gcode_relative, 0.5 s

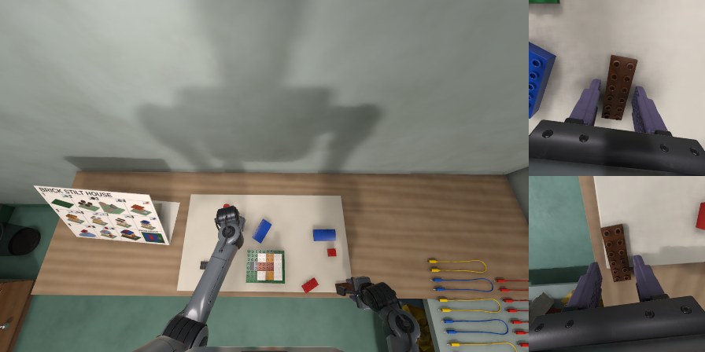R 113 -341 856, 0 0 -100, 100 9 0, 46. L 356 127 824, 0 0 -100, 20 98 0, 46. Base. Head 0 68. Camera 217 0 1765, 37 0 -93, 0 -100 0

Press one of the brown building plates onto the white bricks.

T2 G91 G1 X-0.4 Y0.0 Z-2.9 A0.0 B0.0 C0.0 S5.5
